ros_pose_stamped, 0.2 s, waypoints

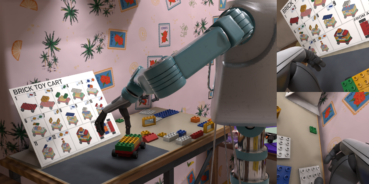R 530 -324 63, -1 0 -100, 81 59 0, 21, tips 16 21 106, 17 72 108, 6 44 74. L 446 264 118, 0 -1 -100, -96 -26 0, 76, tips 15 0 124, 24 -91 125, 6 -92 125. Base. Camera -130 1506 585, 35 -91 -23, -93 -36 -2
right_pose: {position: {x: 0.5298, y: -0.3243, z: 0.0627}, orientation: {x: -0.455, y: -0.891, z: 0.000, w: 0.003}}
right_gripper: {position: 0.0215}
right_thumb: {thumb_x: 0.0163, thumb_y: 0.0213, thumb_z: 0.1065}
right_index: {index_x: 0.0167, index_y: 0.0717, index_z: 0.1075}
right_middle: {middle_x: 0.0061, middle_y: 0.0440, middle_z: 0.0743}
left_pose: {position: {x: 0.4462, y: 0.2637, z: 0.1182}, orientation: {x: 0.795, y: -0.606, z: 0.004, w: 0.003}}
left_gripper: {position: 0.0760}
left_thumb: {thumb_x: 0.0148, thumb_y: -0.0005, thumb_z: 0.1243}
left_index: {index_x: 0.0235, index_y: -0.0912, index_z: 0.1254}
left_middle: {middle_x: 0.0061, middle_y: -0.0917, middle_z: 0.1254}
base: {forward: 0.0000, left: 0.0000, turn_left: 0.000}

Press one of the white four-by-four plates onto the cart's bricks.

right_pose: {position: {x: 0.5328, y: -0.3297, z: 0.0417}, orientation: {x: -0.444, y: -0.896, z: 0.000, w: -0.001}}
right_gripper: {position: 0.0140}
right_thumb: {thumb_x: 0.0163, thumb_y: 0.0244, thumb_z: 0.1061}
right_index: {index_x: 0.0178, index_y: 0.0654, index_z: 0.1058}
right_middle: {middle_x: 0.0062, middle_y: 0.0439, middle_z: 0.0732}
left_pose: {position: {x: 0.4599, y: 0.2790, z: 0.1353}, orientation: {x: 0.817, y: -0.577, z: 0.000, w: -0.001}}
left_gripper: {position: 0.0748}
left_thumb: {thumb_x: 0.0150, thumb_y: -0.0010, thumb_z: 0.1244}
base: {forward: -0.0001, left: -0.0001, turn_left: 0.000}
